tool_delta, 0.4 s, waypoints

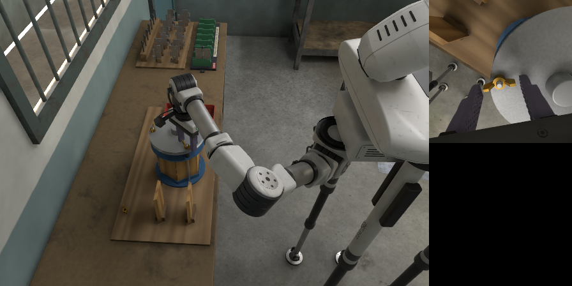R -81 782 733, 0 100 -1, -71 0 71, 50. Camera 1829, 1 73 68, 100 -1 0

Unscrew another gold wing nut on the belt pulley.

R497486497499500502500
